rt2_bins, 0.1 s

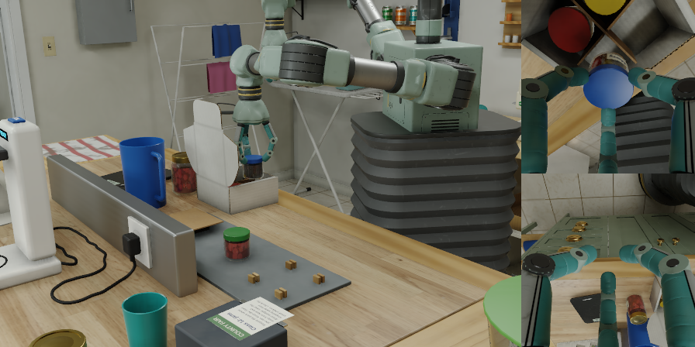R 391 -365 275, 0 0 -100, 0 100 0, 28, tips 0 -22 146, 19 11 146, -19 11 146. L 493 49 124, 0 0 -100, 29 -96 0, 48, tips 0 32 146, 27 -15 146, -28 -16 146. Base. Camera 555 1543 508, -5 -96 -28, -100 6 -3

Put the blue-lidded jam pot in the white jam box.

0 128 128 128 128 128 128 204 128 128 128 128 128 128 128 128 128 128 129 126 128 128 128 196 128 128 128 128 128 128 128 128 128 128 128 128
